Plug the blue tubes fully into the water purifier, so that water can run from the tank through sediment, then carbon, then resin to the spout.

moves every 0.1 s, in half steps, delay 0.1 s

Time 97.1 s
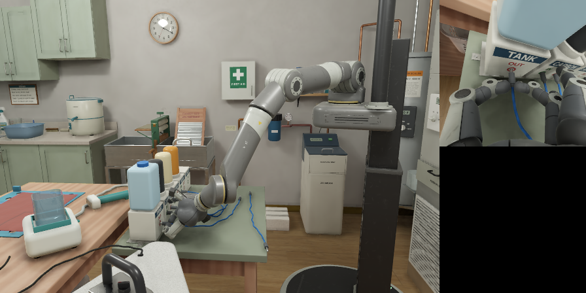C512 R451627513433560543524462589006t500483658i530595676m500512660r470596676e550511521

hold
R488498504499512502500
R482500506499522502500
R479500508502516501500
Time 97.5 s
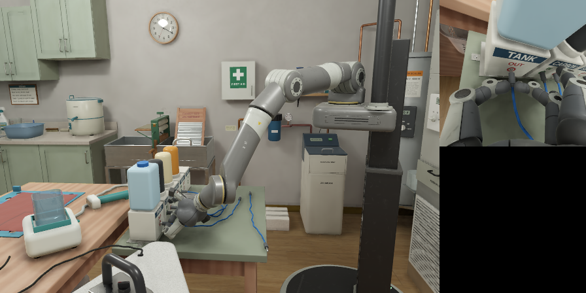C512 R451627513434560545527463589006t500483657i530595676m500512660r470596676e550512522

R475498510
R473498509499502502500
R470498510
R473500509
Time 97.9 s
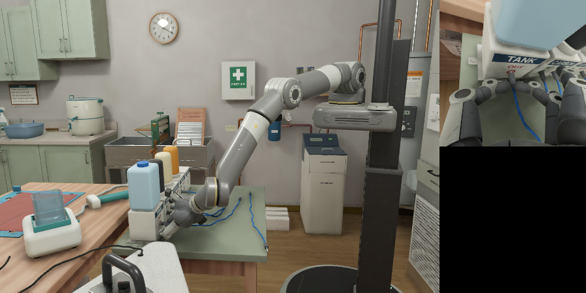C512 R449627513437559550533463587006t500484657i530595676m500513660r470596676e549519524

R475500510
R473498509
hold
R475498510
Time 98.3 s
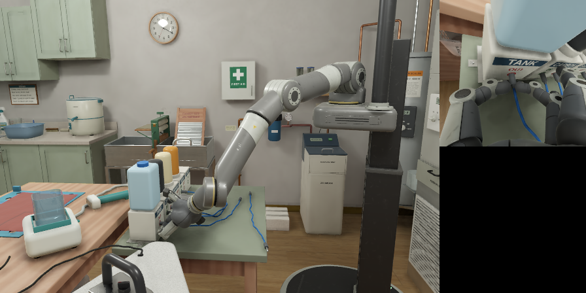C512 R449627513437560550534463586007t500484656i530595676m500514660r470597675e549519524

hold
hold
R492498509t500511495i500503499m500479489r500501500
R506496506t500505498i500513494m500489494r500512493
R508492505498502499500t500497500i500522487m500501499r500523486
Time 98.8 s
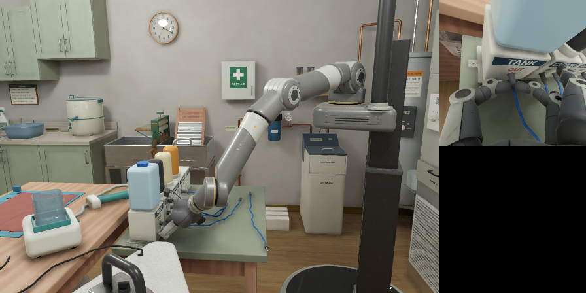C512 R449627513437559550533463587006t500484657i530596675m500513660r470597675e549518523

R510484504t500495501i500521486m500506500r500523484
R520468491495504497500t500496500i500516489m500508500r500518487
R536458473493504493500t500497500i500511491
R555464449494504491500t500499500
